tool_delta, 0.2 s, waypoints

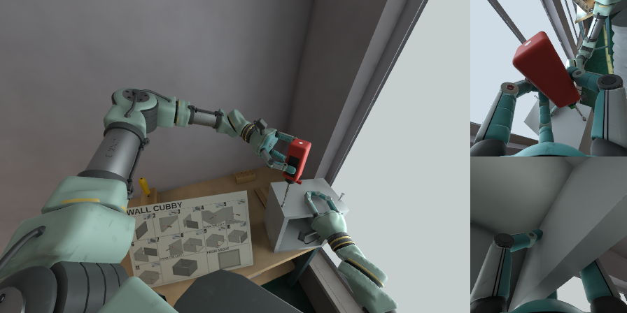R 268 447 370, -13 0 99, 0 -100 0, 7, tips 0 -18 145, 4 7 145, -5 7 143. L 169 265 334, 72 17 -67, -68 1 -74, 28, tips 0 38 145, 4 -13 140, -6 -13 140. Base. Head 28 36. Camera 1504, 0 59 81, 100 0 0

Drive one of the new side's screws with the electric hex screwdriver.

R500500500500500500543t500539470i460472445m538474452 L499500500499500500500t500452474i470528461m531527464 B500500500
